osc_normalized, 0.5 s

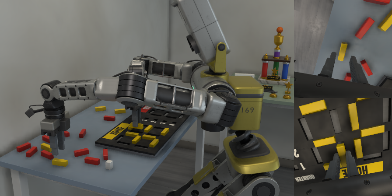R 333 -70 60, 0 0 -100, 39 92 0, 15. L 593 166 62, 0 0 -100, -26 -97 0, 33. Base. Camera 277 1219 592, 1 -95 -31, -100 -1 0

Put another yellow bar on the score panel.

[-0.020, 0.008, -0.008, -0.150, -0.335, -0.011, 1.00, -0.013, 0.009, -0.186, 0.005, 0.014, 0.000, 0.40, 0.000, 0.000, 0.000]
